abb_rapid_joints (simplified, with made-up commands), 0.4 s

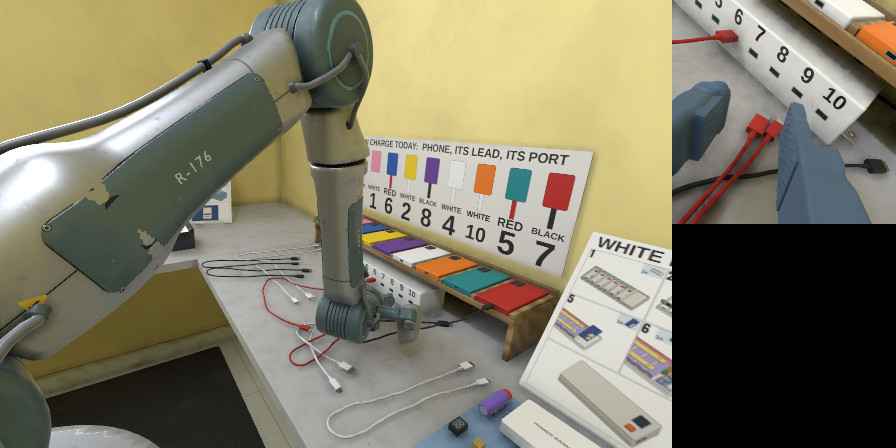R joints -42 50 122 -11 -62 173, 495 471 48, 58 74 -35, 81 -57 14, 40. Torso joints 143. Base. Camera 235 -168 426, 20 94 -28, 98 -19 4
MoveAbsJ [-41.9,49.9,121.9,-10.6,-61.9,173.0], v10, fine, tool0;
g_MoveTo 40.0;
Set_torso [143.4];
Set_base [0.0,0.0,0.0];

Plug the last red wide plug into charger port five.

MoveAbsJ [-49.5,48.5,119.9,11.0,-53.7,170.5], v300, fine, tool0;
g_MoveTo 16.0;
